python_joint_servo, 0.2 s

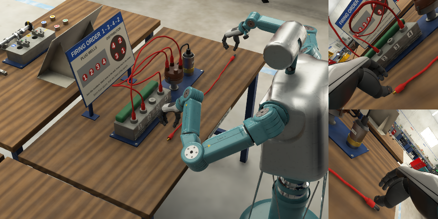R joints 60 74 -45 83 72 -56 5, 567 -530 891, 2 -6 -100, 100 0 2, 27, tips 15 25 124, 23 68 125, 6 68 125. L joints 66 38 -55 117 32 -96 60, 547 180 888, 2 5 -100, -100 -6 -3, 27, tips 15 -26 125, 24 -68 125, 6 -68 125. Torso joints 227. Base. Camera -290 1657 2339, 39 -67 -63, -87 -50 -1
right.servo_j([1.046, 1.297, -0.779, 1.453, 1.264, -0.979, 0.087])
right.gripper.move(0.027)
right.move_thumb(0.015, 0.025, 0.124)
right.move_index(0.023, 0.068, 0.125)
right.move_middle(0.006, 0.068, 0.125)
left.servo_j([1.149, 0.669, -0.964, 2.036, 0.562, -1.676, 1.043])
left.gripper.move(0.027)
left.move_thumb(0.015, -0.026, 0.125)
left.move_index(0.024, -0.068, 0.125)
left.move_middle(0.006, -0.068, 0.125)
torso.move(0.227)
base.move(0.000, 0.000, 0.000)

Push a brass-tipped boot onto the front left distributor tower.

right.servo_j([1.050, 1.290, -0.778, 1.394, 1.289, -0.985, -0.001])
right.gripper.move(0.028)
right.move_middle(0.007, 0.068, 0.126)
left.servo_j([1.169, 0.652, -0.978, 2.018, 0.584, -1.696, 1.001])
